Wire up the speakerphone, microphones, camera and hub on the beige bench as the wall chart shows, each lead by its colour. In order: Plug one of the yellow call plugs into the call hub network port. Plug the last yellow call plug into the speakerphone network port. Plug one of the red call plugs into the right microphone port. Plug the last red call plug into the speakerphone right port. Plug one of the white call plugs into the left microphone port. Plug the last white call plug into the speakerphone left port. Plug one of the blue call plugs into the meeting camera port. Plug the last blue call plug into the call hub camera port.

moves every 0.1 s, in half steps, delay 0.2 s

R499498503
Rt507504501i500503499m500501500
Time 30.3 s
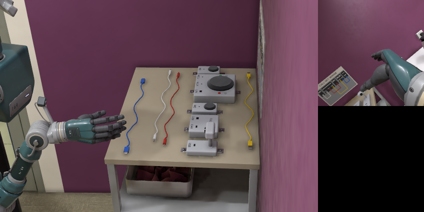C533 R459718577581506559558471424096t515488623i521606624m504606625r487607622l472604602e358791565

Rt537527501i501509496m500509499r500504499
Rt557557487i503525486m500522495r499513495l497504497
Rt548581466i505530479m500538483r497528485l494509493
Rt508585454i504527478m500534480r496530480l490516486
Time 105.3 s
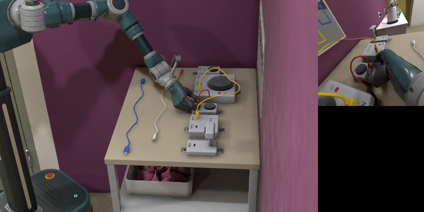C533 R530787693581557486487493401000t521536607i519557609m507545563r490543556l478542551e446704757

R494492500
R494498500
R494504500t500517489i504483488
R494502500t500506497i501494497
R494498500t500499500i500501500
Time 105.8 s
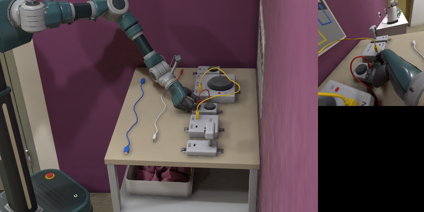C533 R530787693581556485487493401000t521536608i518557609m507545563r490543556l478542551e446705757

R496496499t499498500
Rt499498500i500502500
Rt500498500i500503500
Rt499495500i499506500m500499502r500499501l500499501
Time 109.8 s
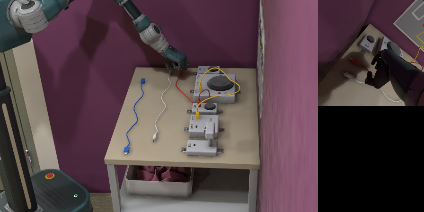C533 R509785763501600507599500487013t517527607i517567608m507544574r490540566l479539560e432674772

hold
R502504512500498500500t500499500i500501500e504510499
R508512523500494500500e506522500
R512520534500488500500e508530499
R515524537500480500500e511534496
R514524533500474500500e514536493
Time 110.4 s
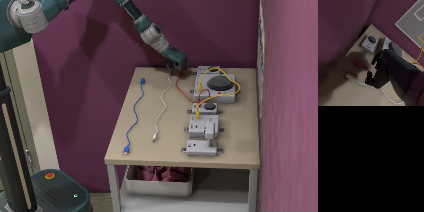C533 R511787766501600507599500490014t517526607i517568608m507544574r490540566l479539560e433678772

R511522526499472498500e514532491
R504524518501480497500e514532491
R502526512502488499500e512532492
R500520506502494499500e509528495
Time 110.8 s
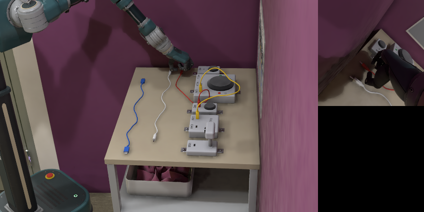C533 R514792773500600507600500507014t517526607i517568608m507544574r490540566l479539560e435684771

R499514503
R496506501
hold
hold
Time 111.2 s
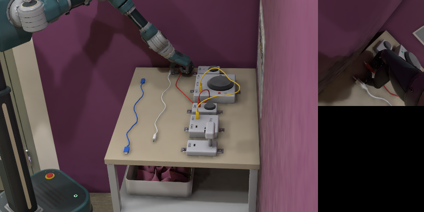C533 R514796774499600508599500511014t517526607i517568608m507544574r490540566l479539560e436687771

R497502499
Rt500503500i500498500
Rt500505500i500495500
hold
Ri500496500
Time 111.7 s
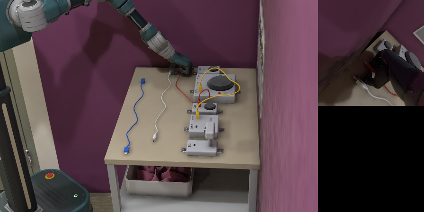C533 R514796774500600508599500511013t517527606i518566607m507544574r490540566l479539560e436688771

Ri500496500
Rt500502500i500496500
Rt500503500i500496500
Ri500496501
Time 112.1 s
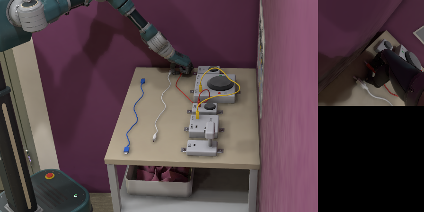C533 R514796774500600508599500511006t517531606i518561607m507544574r490540566l479539560e436688771

Rt500503501i500496501
Rt500500499i500499499
Rt501503498i501498498m500500498r500500498l500500498
Rt501505497i501496497m500500497r500500497
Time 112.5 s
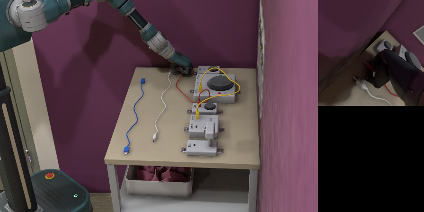C533 R515796774500600508599499511003t517533607i518558608m507544574r490540566l479539560e436688771

Rm500500497r500500497l501500497
Rt501505498i501495498m500500497r500500497
Rm500500497r500500497l501501497
Rm500500497r500500497
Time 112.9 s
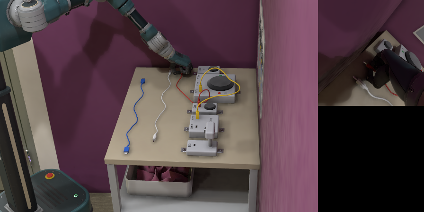C533 R514797774500600508599499511001t518534605i519558606m507544571r490540563l479539557e436688771

Ri500495499m500500497r500500497l500500498
R496496499t501507497i501493497m500500497r500501497l500500498
R497482497497494497500t501514493i502487493r500501498l500501498e501488497
R501466491491490493500t503520488i504482488m500501498e494476502
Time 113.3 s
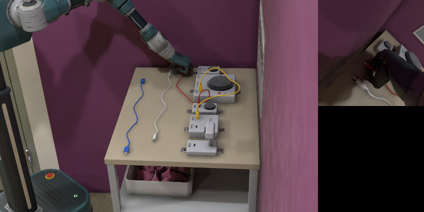C533 R514796774500600508599499511001t518535605i519557607m507544567r490540559l479540554e435688771

R504454482487482486500t503520488i503482488m500501498r499501499l500501499e488476508
R507452472481474481500t504520488i503481488l500501499e484486514
R511454464478466478500r500501499e482500517
R513458459475464477500m500500499r500501499e487508513
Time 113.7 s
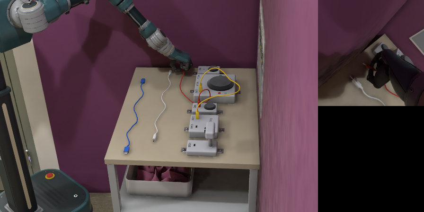C533 R515790771506600501598494521000t517536605i519556607m507545564r490541557l478541552e432684774

R514464455474464475500e491512510
R515466452474464475500e499512503
R516470454474462473500e510508492
R516472454474462473500e518508485
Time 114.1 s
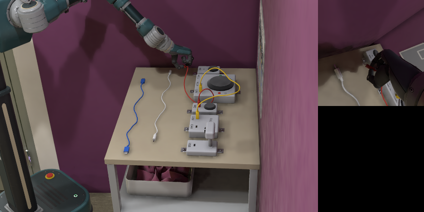C533 R520781762525596487587484547000t517536605i519556607m507545563r490542556l478542551e430685776

R517472452474464475500e519504483
R517476450474464475500e526504476
R517478452474464475500e532506470
R519480451474462473500
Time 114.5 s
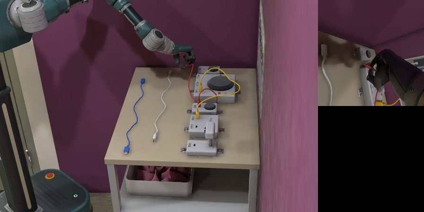C533 R524775752546586479568481571000t517536605i519556607m507545563r490542556l478542551e433685773

R519484451474462475500
R519488451474464475500e507576491
R520490453476464474500e504596488
R519496457476464474500e502608480
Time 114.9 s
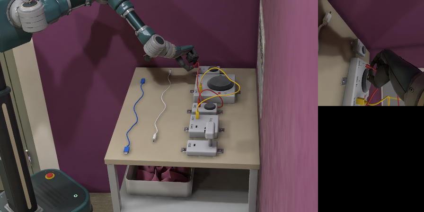C533 R530771742566572479543486589000t517536605i519556607m507545563r490542556l478542551e437694770

R519502464480468477500e505598471
R518508473483474481500e507578466
R517514481487482487500e506558468
R513514489493490492500e505544473
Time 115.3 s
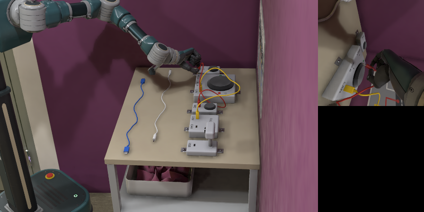C533 R535770734581557487519496598000t517536605i519556607m507545563r490542556l478542551e437713765

R507510495
R500502500499498498500
hold
hold
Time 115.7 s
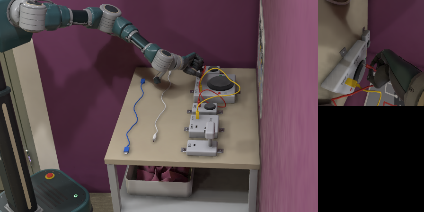C533 R538772732585552490512500599000t517536605i519556607m507545563r490542556l478542551e438718762

hold
hold
Rt505520489i504481486r500501499l500500499
R497498499
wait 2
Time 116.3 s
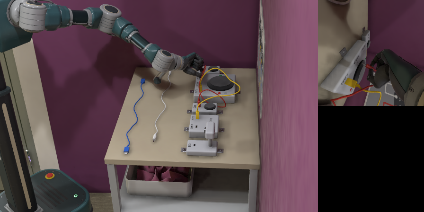C533 R538772732585552490512500599000t517536605i519556607m507545563r490543556l478542551e438718762

R500502500499500492500e489528498
R503506501499502484500e479554495
R501510502498502477500e467576490
R501508502500500475500e458586483
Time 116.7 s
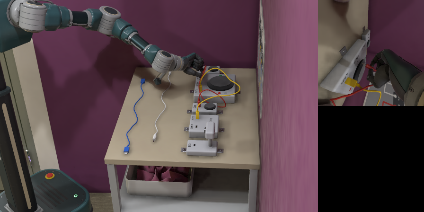C533 R538773732587547489512500599000t517536606i519556607m507545563r490543556l478542551e436724762

R497510499500500475500e457586475
R498510501501500478500e464572474
R496510501e476546479
R496510501500500494500e488526485
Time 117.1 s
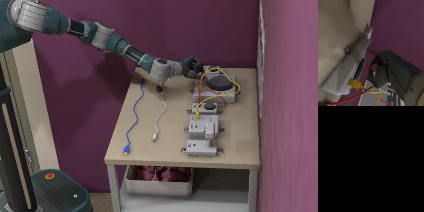C533 R539774732594533489513498599000t517536606i519556607m507545563r490543556l478542551e427740758

R498508501e494518487
R498510501e495518487
R497506499e495518485
R495506498e494516487
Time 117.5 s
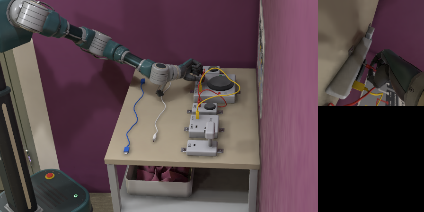C533 R539776732595530489512497599000t517536606i519556607m507545563r490543556l478542551e425743757

Re497510491
hold
hold
hold
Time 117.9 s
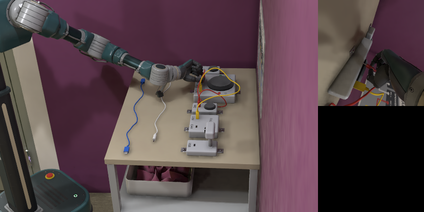C533 R539777732595530489512497599000t517536605i519556607m507545563r490543556l478542551e424746755

Rt505517491i504483488
Rt505515492i503485489
R494506500501500504500t505514493i503486490
R492506501503500508500t505513494i503487491e495510493
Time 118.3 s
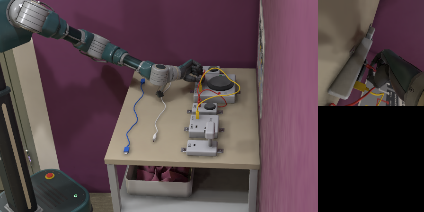C533 R539777732595530489513497599000t517536606i519556607m507545563r490543556l478542551e424746755

R490508501501500510500t504512495e492514490
R487510500501500510500i502488492e492514490
R487512500503498509500t504512495e494512489
R488512502503498509500t504511494e496512489
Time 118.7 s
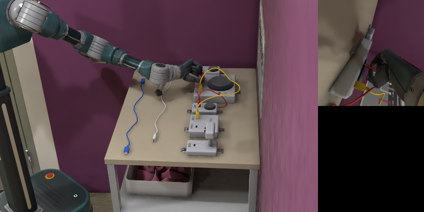C533 R538777732593536489513496599000t517535606i519556607m507545563r490543556l478542551e422748754

Rt503510495i500487491e497508492
hold
hold
Ri501488492
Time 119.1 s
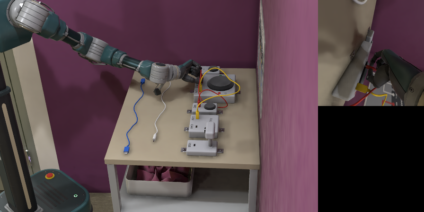C533 R537779733591539491512495599000t518536606i520556608m507545563r490543556l478542551e422749753

hold
R495504498
Rt502510496i499487490
Rt503512495i499485488
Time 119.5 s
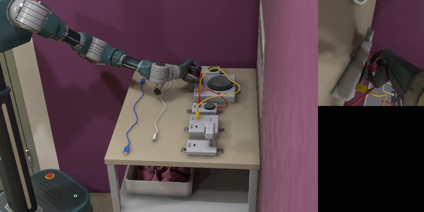C533 R537778733592539491512495599000t519536606i523557609m507545563r490543556l478542551e422749753

R494508496503500501500t504518490i502480484r500500501l500500501
R495512498508500499500t505520489i505481486e497514484
R494518496510500499500t504520488i505480485e493520479
R494522496509500501500r500500499l501500500e492520477
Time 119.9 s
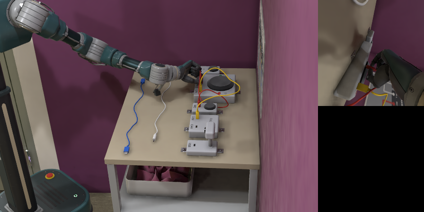C533 R537779733592539492512493599000t518536606i519556607m507545563r490543556l478542551e421750752

R495528498509500501500e493518479
R495532498509500501500e493518479
Rt504520487i505480486e492514484
R495524498503500501500
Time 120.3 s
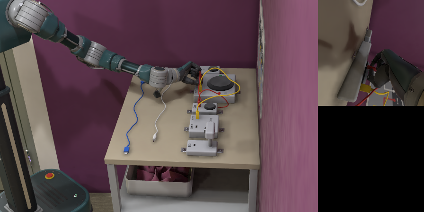C533 R537781732592539494512486598000t516537605i518557608m507545563r490543556l478542551e420753748

hold
hold
R495512498492500503500
R496506499484500503500e490510495
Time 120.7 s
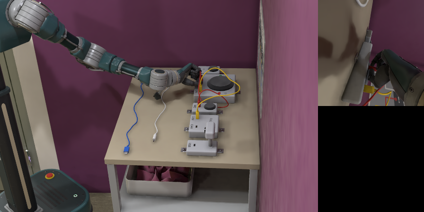C533 R537782733592539495512484598000t514538605i518557608m507545563r490543556l478542551e420754747

R496500499482500502500
R495492498484500501500e489512491
Re493508492
R495494498496500499500
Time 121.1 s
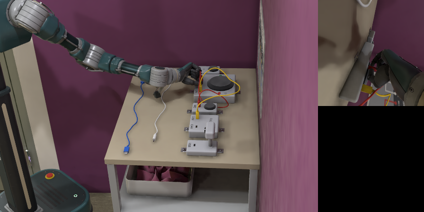C533 R537781733591540491512495599000t516537605i518557608m507545563r490543556l478542551e418756747

hold
hold
R497480497e501506491
R497466497501500502500e501508485
R501454497502500512500e517496488
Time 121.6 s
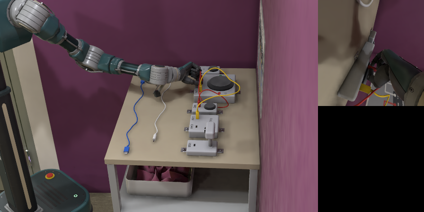C533 R537781733591540490512496599000t517537606i518557608m507545563r490543556l478542551e417757746

R501458497503500522500e533480493
R506478500505500520500
R506488500
hold
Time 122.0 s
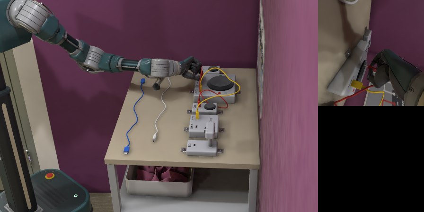C533 R537774732587549491513496599000t517537606i518557608m507545563r490543556l478542551e421755745

hold
hold
R498498501
hold
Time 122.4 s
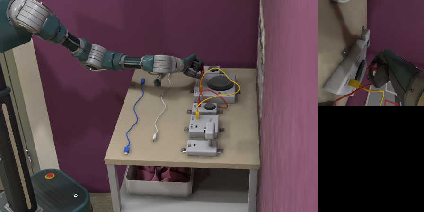C533 R538774732586551491513495599000t517537606i518557608m507545563r490543556l478542551e421754745

hold
R499502503500498494500
R499508503499498485500
R497512503501500478500e478522486
R496512501502502474500e473530476
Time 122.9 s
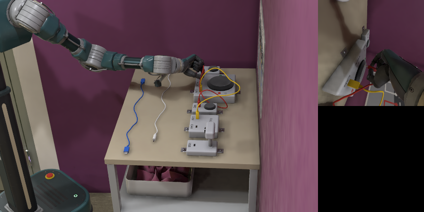C533 R538774733588547492512495599000t517537606i518557608m507545563r490543556l478542551e421755744

R496510501502500476500e474530473
R496510499502500480500e481522475
R498510501500500487500e488516479
R497510499e495512479
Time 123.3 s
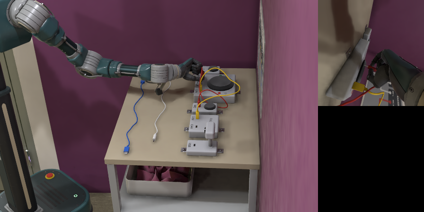C533 R538776733594533492511492599000t517537606i518557608m507545563r490543556l478542551e415761740

R497510499e497510480
R498508501e497508480
R497506503e498506482
Re497508484
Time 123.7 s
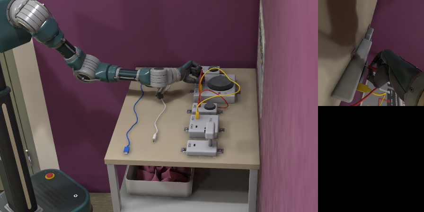C533 R539778733595530492511492599000t517537605i518557608m507545563r490543556l478542551e414763737

R496506499
R494506496e495508479
R495506498e494508477
R496506501e495508480
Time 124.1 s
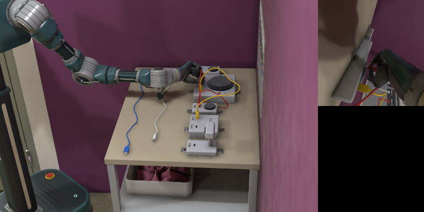C533 R538778733595530492511492599000t516537605i518557608m507545563r490543556l478542551e412765733

R494506500e496508482
R493506498500500500500e495508480
R495508498e495506480
R496508499e498506482
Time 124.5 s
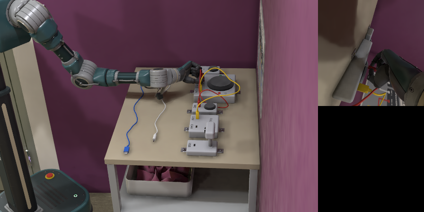C533 R538778733595530492511491599000t516537605i518557608m507545563r490543556l478542551e412766730

hold
hold
Ri505479485
hold
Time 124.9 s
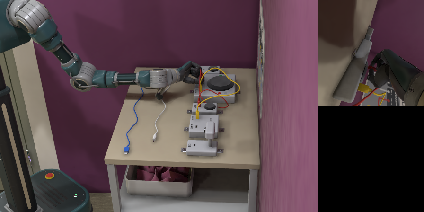C533 R538779733595530492511491599000t516537605i518557608m507545563r490543556l478542551e411767727

Rt504518489i505480486
Rt503516491i504482488
R496508499t503514492i504483489
R494510500499500504500t503513493i503484490e499502490
R491510499499500509500t503512493i503485491e499504484
R491512499499498511500t503512494i503486491e499504479
R491514499501498510500t504512494i503486492e499504479
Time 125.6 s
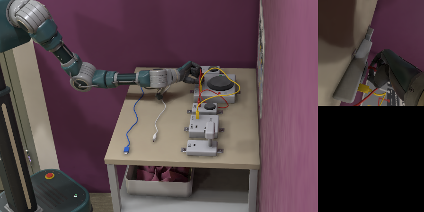C533 R538779733595531492511491599000t515537605i519557608m507545563r490543556l478542551e411767726

R489516499502498512500i503486492e499504479
R489516498499498511500t504511494e500504481
R491516499499500509500e500502487
R496512499499500504500
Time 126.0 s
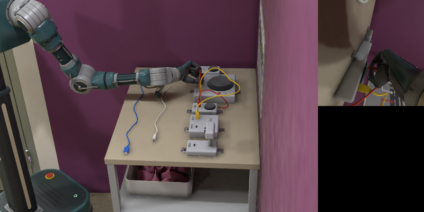C533 R537779733592538493511490599000t515537606i518558609m507545563r490543555l478542551e411768722

hold
hold
R495508498
hold
